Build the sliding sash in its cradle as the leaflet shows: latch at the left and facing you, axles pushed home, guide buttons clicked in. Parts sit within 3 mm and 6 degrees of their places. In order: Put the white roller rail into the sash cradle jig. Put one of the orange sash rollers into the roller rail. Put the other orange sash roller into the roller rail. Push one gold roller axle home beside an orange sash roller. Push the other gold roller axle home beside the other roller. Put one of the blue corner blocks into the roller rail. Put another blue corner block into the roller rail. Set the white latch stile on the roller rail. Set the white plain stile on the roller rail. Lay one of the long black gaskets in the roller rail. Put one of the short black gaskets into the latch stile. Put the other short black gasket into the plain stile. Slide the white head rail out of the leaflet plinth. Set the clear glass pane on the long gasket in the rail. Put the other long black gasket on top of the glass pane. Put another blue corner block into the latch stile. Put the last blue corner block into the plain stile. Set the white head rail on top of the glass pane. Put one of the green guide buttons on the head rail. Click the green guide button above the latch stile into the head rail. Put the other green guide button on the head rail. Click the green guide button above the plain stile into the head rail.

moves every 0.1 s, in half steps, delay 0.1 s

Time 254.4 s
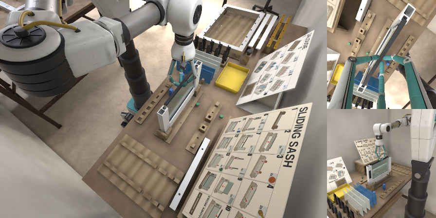C559 R509633361497600496417500556012t500486700i509507699m490507699e442544306

R500506506502500500500
R498506504504500498500
R498508502
R498506502504500496500
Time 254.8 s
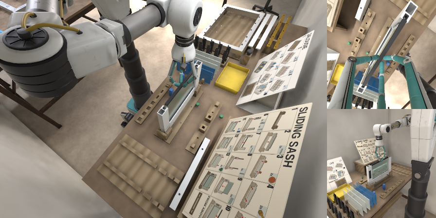C559 R509634361498600497417500556012t500486700i509507699m490507699e442545306

R498506500
R498506500504500498500
R498506500
R498504502
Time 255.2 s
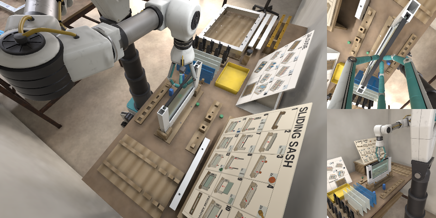C559 R509636361499600499417500556012t500486700i509507699m490507699e440546305

hold
hold
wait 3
Rt500505499i497495498m503496498
Rt500502499i499498499m501499499
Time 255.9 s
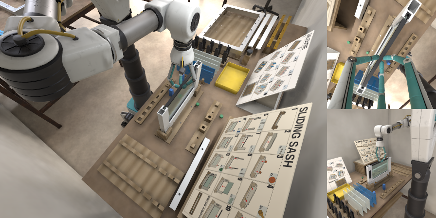C559 R509636361499600500417500556012t500486700i509507699m490507699e440547305

Rt500499500i501500500m499500500
Rt500499500i501501500m499501500
Rt500498500i502501500m498501500
Rt500498500i502501500m497501500
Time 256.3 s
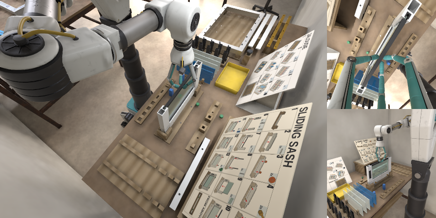C559 R509636361499600500417500556015t500484700i510508699m489508699e440547305

Rt500494500i507503500m495502500
Rt500496500m495502500
Rt500498500i505502500
hold
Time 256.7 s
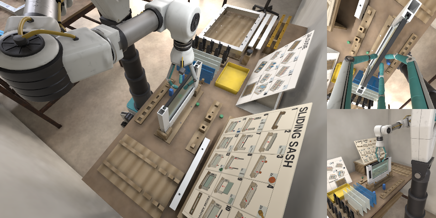C559 R509637361499600500417500556028t500479700i517511699m483510699e440547305

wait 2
R498476504t500496500i504501500m496502501
R500456504500504500500
R501442514500520500500m497502500
R503446524500540500500
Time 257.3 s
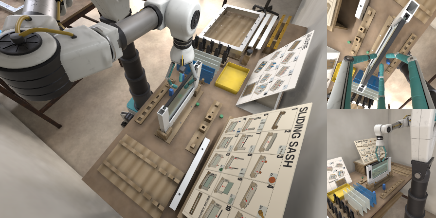C559 R509632361500600500418500557035t500476700i520512700m480512700e439544305

R504462536500558500500e516482503
R504482542500570500500e520490505
R504496544500574500500
R504504544500576500500
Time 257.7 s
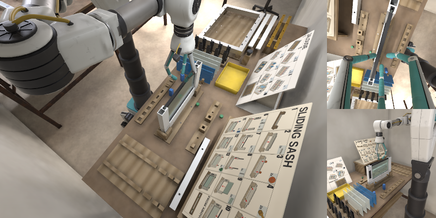C559 R510627366500600500437500578036t500475700i521512700m479512699e442542306

R504506544500576500500
R504508544500576500500
R505508546500576500500
R504508544500578500500
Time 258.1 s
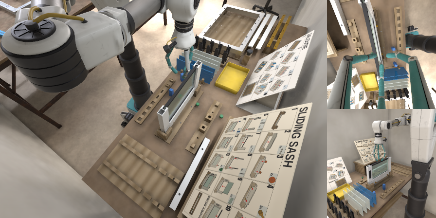C559 R510628373500600500478500598036t500475700i521512700m479512699e448544308

R504508544500578500500e529508512
R504508544500576500500
R504506544500576500500
R503506546500576500500
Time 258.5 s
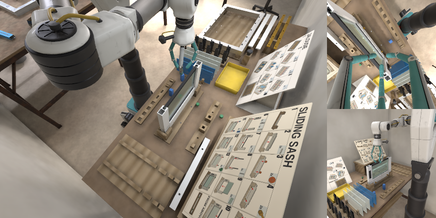C559 R511630380500600500524500597036t500475700i521512700m479512699e454545310

R504508544500576500500
R504508544500576500500
R504508544500576500500
R505506546500578500500
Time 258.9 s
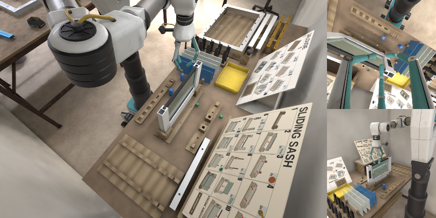C559 R512631388499600500568500573036t500475700i521512700m479512699e462549314

R504508544500578500500
R504508544500576500500
R504508544500576500500e527516521
R504508544500576500500
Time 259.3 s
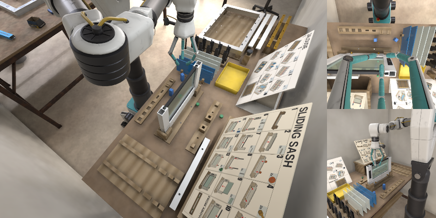C559 R513633395499600500594501535036t500475700i521512700m479512699e467553318

R505512546500576500500
R504514544500576500500
R504516544500576498500
R504518544500578498500
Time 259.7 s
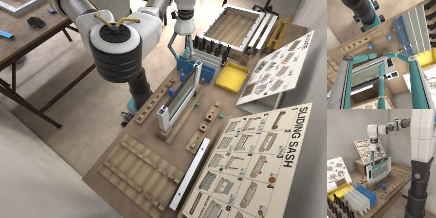C559 R514635401499600500600501496036t500475700i521512700m479512699e472556321

R502522544500578500500
R504526544500576500500
R504532544500576500500e520538527
R505540546500576500500e520542531
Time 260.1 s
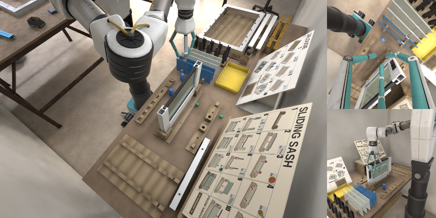C559 R515639408499600501587501452036t500475700i521512700m479512699e476562326

R504552544500576500500
R504568542500574500500
R502584536500562498500
R502598528498548498500
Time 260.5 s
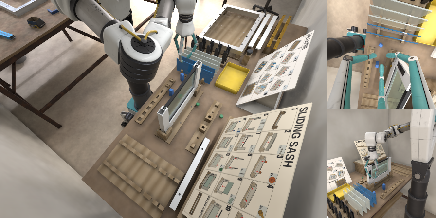C559 R516648416499600501558501418036t500475700i521512700m479512699e479571332

R499606518500530498500
R499604512e483556517
R498590506
R498568502
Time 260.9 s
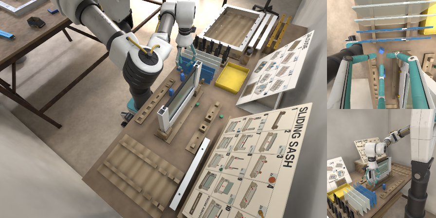C559 R516665419499600500538501407036t500475700i521512700m479512699e478583337

R498540502
R500518502
hold
hold
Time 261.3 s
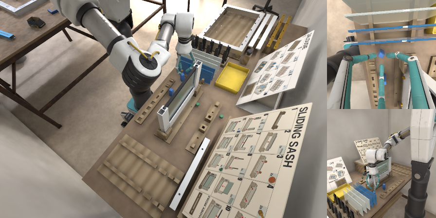C559 R516674419500600501538501407036t500475700i521512700m479512699e476587338

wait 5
R498500502
hold
hold
R500518504498500500500
R500534504
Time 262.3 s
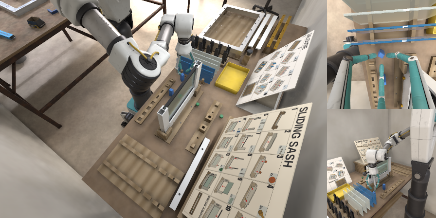C559 R516675419500600501538501407036t500475700i521512700m479512699e476588338

R498548506
R500546504
R498532502
hold
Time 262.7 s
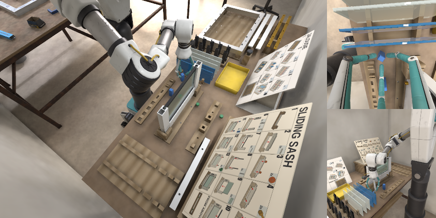C559 R516683419500600500538500407036t500475700i521512700m479512699e475592340

hold
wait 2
R500498504t500506500i495498500m504497500
R502498504
Rt500506500i496498500
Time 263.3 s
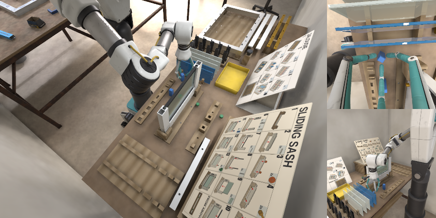C559 R516684419500600500538500407031t500479700i519511700m481511699e474592340

Rt500505500i496497500m504498500
Rm504498500
Ri498499500m501499500
Rt500506498i493496498m506497498
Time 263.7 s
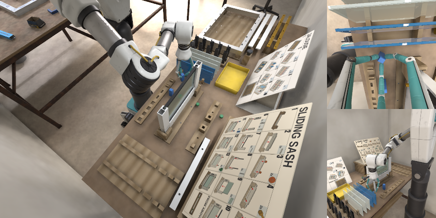C559 R516684419500600500538500407021t500484700i515509700m485509699e475592340

Rt500510496i488493495m511494496
Rt500510496i487492495m513493495
R498494504t500508497i488493495
R498474504t500508497i488493495m513493495e508482494
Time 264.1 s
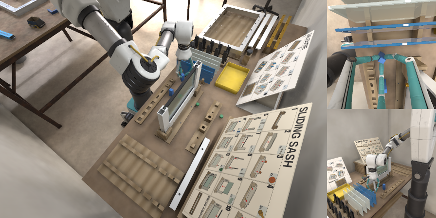C559 R516684419500600500538500407017t500487698i513508699m486508699e475592340

R500448502i487493495
R500418502
R500398502
R500384502e519444481
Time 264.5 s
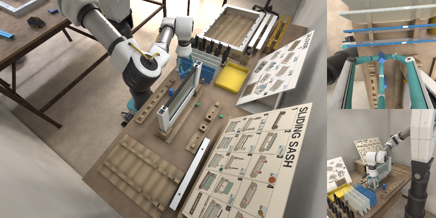C559 R516677419500600500538500407017t500487698i513508699m486508699e476589339

R500380502498496502500e523436483
R502378498498490502500e523430483
R504378494500480502500e519426481
R507378488500466502500
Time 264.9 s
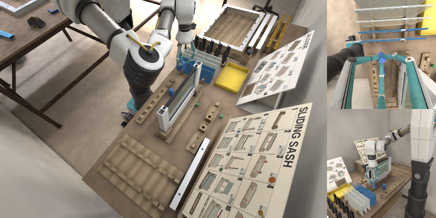C559 R517654419500600500541500409017t500487698i513508699m486508699e480575335

R511380481500450502500
R515394477498438500500
R517410473500430500500
R517428473500428502500
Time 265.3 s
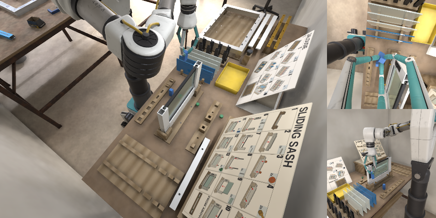C559 R519634415500600500566500425017t500487698i513508699m486508699e482562331

R518440471500426502500
R518452471498426502500
R518462471498424500500
R516468471500424500500
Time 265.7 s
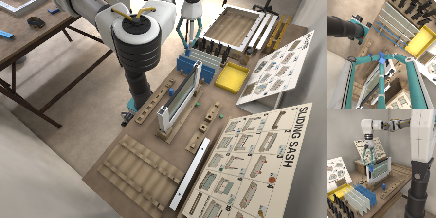C559 R522625410500600500589500455017t500487698i513508699m486508699e481556329

R516472471500424500500
R518474471500426500500t500507498i486494495m514493495e485476485
R518476471498426500500e487474487
R518478471498426500500e485478485
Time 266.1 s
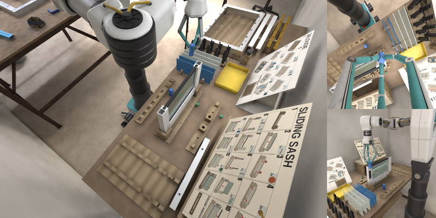C559 R525620405500600500600500499017t500487698i513508699m486508699e478551326

R516478471500424500500e485482487
R518478471500424500500
R518478471500424500500
R518484471498424500500
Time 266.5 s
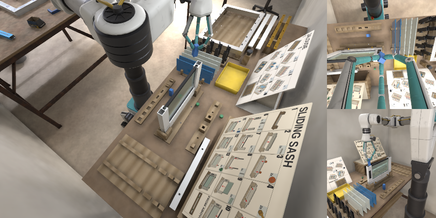C559 R528617399500600500591500542017t500487698i513508699m486508699e476548324

R517494473498428500500
R513516479498442500500
R509534485500458500500
R504532494
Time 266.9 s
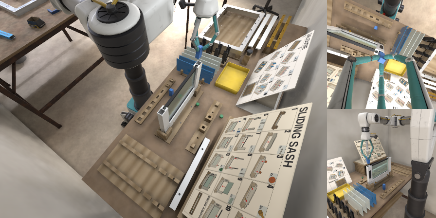C559 R531616394500600499565500576017t500487698i513508699m486508699e475547323

R502518500500490500500
hold
hold
hold
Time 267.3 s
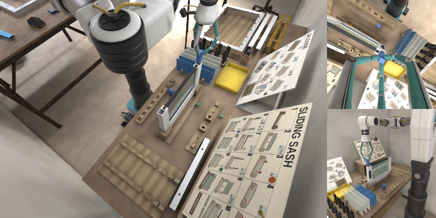C559 R532620393500600500557500582017t500487698i513508699m486508699e474550322

hold
Rm515494495
hold
hold
R500506504500498500500
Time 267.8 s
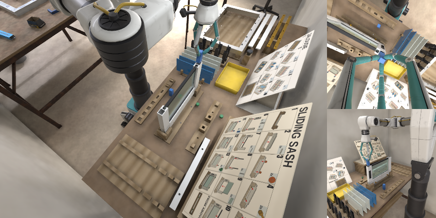C559 R532620393500600500557500582017t500487698i513508699m486508699e474550323

R500514506
R500520506500496500500
R500524506
R500528504
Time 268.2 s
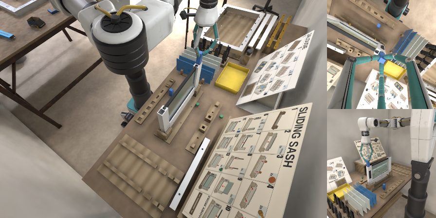C559 R532623393500600500556500583017t500487698i513508699m486508699e474551323

R498534502
R496536500
R496534498
R496524500
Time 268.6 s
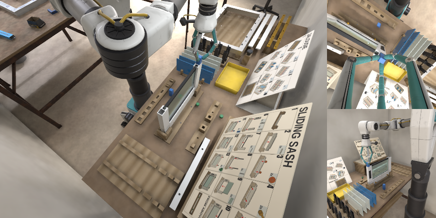C559 R532630393500600500555500583017t500487698i513508699m486508699e474555323

hold
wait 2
Rt500503499i493497497m508497497
Rt500499500i500500501m500500501
Ri501500500m499500500
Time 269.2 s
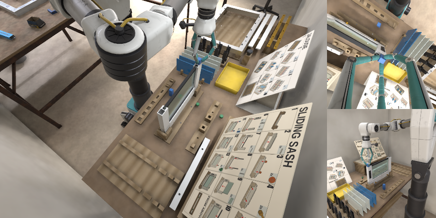C559 R532631393500600500555500583018t500486698i514508699m486508699e473556323

Rt500499500i501501500m499501500
Rt500498500i501501500m499501500
Rt500497500i502502500m498502500
Rt500494500i504503500m496503500
R500498504t500494501i504502500m496502500
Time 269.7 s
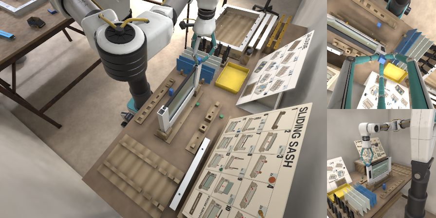C559 R531631393500600500555500583026t500482699i517510699m482510699e473556323

Rm498501500
hold
Rt500499500
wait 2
R498474502t500498500i502501500m499501500
R492450502e496468492
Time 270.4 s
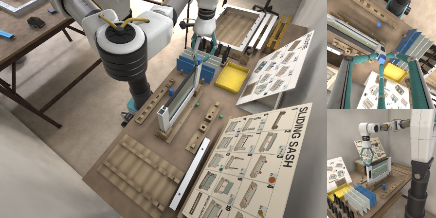C559 R532631393500600500555500583033t500477699i519511699m480512699e473556323

R462432500e479458479
R426438500500498500500e460464468
R392460498e440482457
R378490495500496500500e429500456
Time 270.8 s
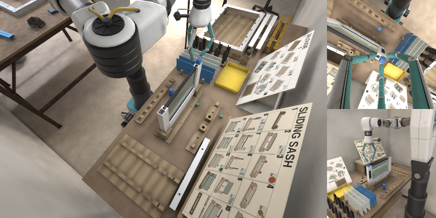C559 R524621393500600500555500584036t500475699i521512699m479512699e471551320

R393534494e434526464
R420574494500496502500e445548475
R448602499e457562484
R464612500
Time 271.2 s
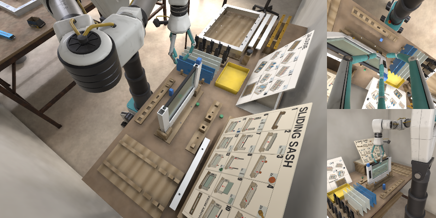C559 R506630391500600500553500585036t500475699i521512699m479512699e459556313

R468614504500498500500
R466612504
R466610506
R470608506
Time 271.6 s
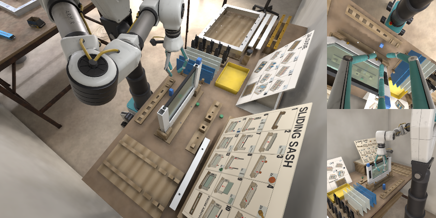C559 R501648391500600500552500585036t500475699i521512699m479512699e455566313

R480610505
R490608503
R496594502
R498574502e488532509
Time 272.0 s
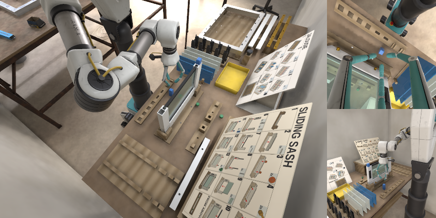C559 R498667391500600500552500585036t500475699i521512699m479512699e451577315

R500544504
hold
hold
hold
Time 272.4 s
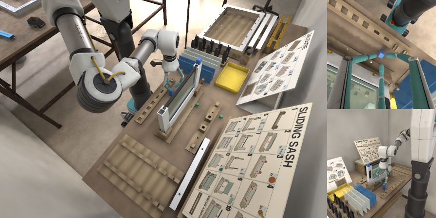C559 R498675391500600500552500585036t500475699i521512699m479512699e450582317

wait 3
R500516504
R498532504
R498544504
R498542504
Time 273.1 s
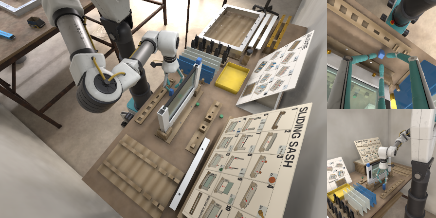C559 R498677391500600500552500585036t500475699i521512699m479512699e450583317

R500530504
hold
hold
hold
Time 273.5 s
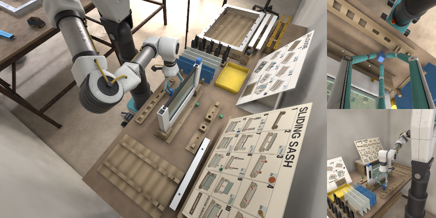C559 R498683391500600500552500585036t500475699i521512699m479512699e449586319

hold
Rt500505500i496498500m504497500
Rt500510500m508495500
Rt500505500i496498500m503498500
Rt500505500i496498500m504498500
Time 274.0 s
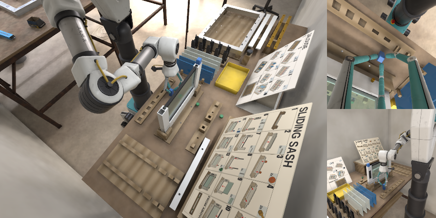C559 R498683392500600500552500585025t500482699i518510699m484509699e449586319

Ri496498500
Ri496498500m503498500
Rt500503498i495497498m504497498
Rt500507497i490494496m510494496
Rt500510496i486492494m514493494
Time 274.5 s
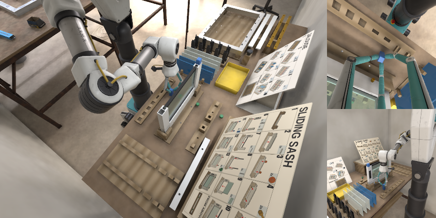C559 R498683392500600500552500585021t500484699i516509700m485508699e449586319

Rm513494495
hold
hold
R500474502
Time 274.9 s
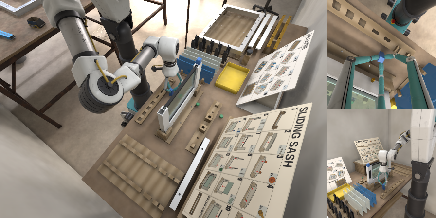C559 R498683392500600500552500585019t500485698i515509699m486508699e449586319

R500446502
R500412502
R498392502e505442476
R498380502
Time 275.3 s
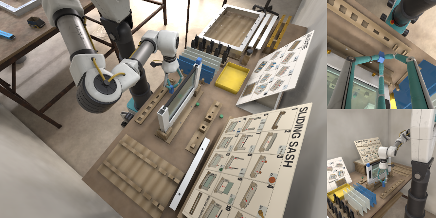C559 R498671392501600500552500585019t500485698i515509699m486508699e450581316

R502374500
R512376493500494502500
R525378483500490502500
R530382468500480502500
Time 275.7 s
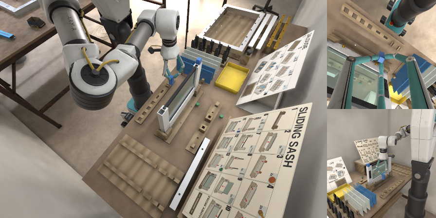C559 R499653391501600500551499586019t500485698i515509699m486508699e451572314

R526386457500472502500
R515392439500460500500
R504398424498450500500
R489410408498440500500
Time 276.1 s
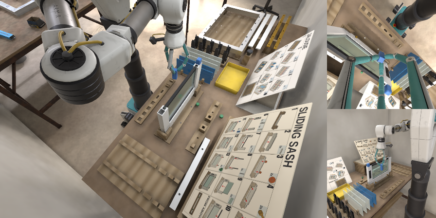C559 R503633382501600501535499594019t500485698i515509699m486508699e450558309

R476424399500432502500e398436468
R466442394500426502500t500508498m513495496
R458454394500424500500
R452464399498422500500
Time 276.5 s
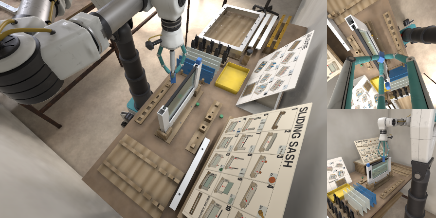C559 R500621364500600501495499600019t500485698i515509699m486508699e434546304

R449470405498422500500
R453472406498420500500
R461474404498420500500
R468478400498422500500
